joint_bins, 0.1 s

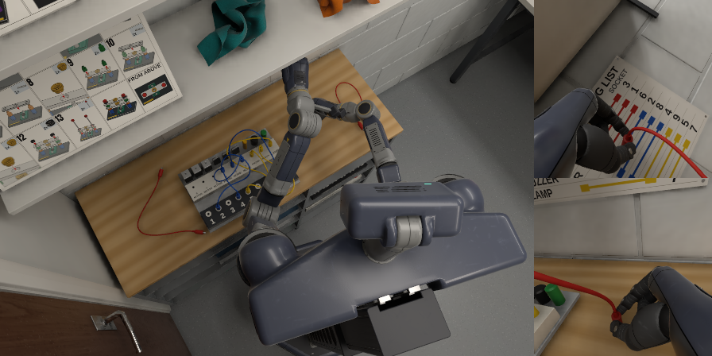R joints 8 25 -3 57 61 -60 -26, 579 -80 53, -9 71 -70, 97 21 9, 2, tips 15 35 124, 16 59 126, 7 45 63, -10 43 56, -22 41 51. L joints -14 38 -24 94 -26 -59 14, 623 -24 356, 72 10 -69, -67 37 -64, 2, tips 15 -35 124, 16 -58 125, 7 -45 63, -10 -43 56, -22 -42 51. Torso joints 639. Base. Camera -40 253 1444, 31 -10 -95, -29 -96 1

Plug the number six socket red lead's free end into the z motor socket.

128 129 129 124 131 129 124 0 128 129 128 128 127 128 128 128 128 128 128 128 128 128 128 128 129 128 128 128 127 128 0 128 128 128 128 128 128 128 128 128 128 128 128 128 128 128 128 128 128 128
